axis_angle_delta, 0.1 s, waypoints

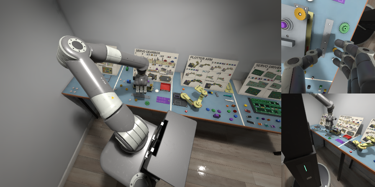R 207 -405 127, -1 3 -100, -43 90 3, 31, tips 0 -28 176, 30 25 178, 0 26 178, -30 26 178. Base. Head -64 56. Camera -29 94 874, 25 -50 -83, -90 -44 0

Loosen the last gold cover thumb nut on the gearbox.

position: -1.4 -2.9 0.9; rotation: 0.01 0.01 -1.00 14.0; gripper: 3.1; thumb: 0.0 0.0 0.0; index: 0.0 -0.1 0.0; middle: 0.0 0.0 0.0; ring: 0.0 -0.1 -0.1
base: 0.0 0.0 0.0
head: 0.3 0.0
